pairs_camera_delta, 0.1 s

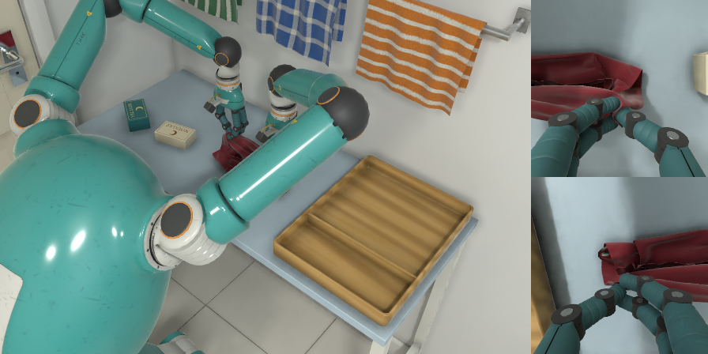R 39 -38 1337, -1 74 68, -75 -45 48, 0, tips 0 -1 144, 12 8 147, -12 3 145. L -92 -121 1423, 0 73 68, -75 -45 48, 0, tips 0 4 146, 12 -7 147, -12 -8 147. Base. Camera 966, 1 -73 -68

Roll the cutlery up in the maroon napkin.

R: position x=-1 y=+0 z=-6 thumb thumb_x=+0 thumb_y=+7 thumb_z=-3 index index_x=+0 index_y=-7 index_z=-3 middle middle_x=+0 middle_y=-5 middle_z=-2 | L: position x=-5 y=-1 z=-5 rotation rx=+0.0 ry=-0.2 rz=+0.2 grip=+1 thumb thumb_x=+0 thumb_y=-11 thumb_z=-5 index index_x=+0 index_y=+9 index_z=-3 middle middle_x=+0 middle_y=+9 middle_z=-3 | base forward=+0 left=+0 turn_left=+0.0
